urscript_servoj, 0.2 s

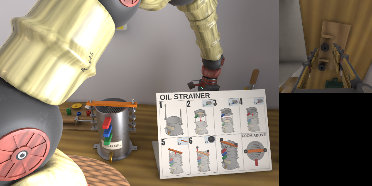R joints 27 47 24 62 0 47 43, 675 -329 830, 0 -1 -100, 94 35 0, 42. Torso joints 243. Camera -84 -196 1301, 87 21 -44, 24 -97 0
servoj([0.4707, 0.8117, 0.4202, 1.0881, -0.0062, 0.8150, 0.7498])
rq_move(173)
set_torso([0.243])

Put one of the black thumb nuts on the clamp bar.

servoj([0.4706, 0.8408, 0.4266, 1.0743, -0.0060, 0.7956, 0.7410])
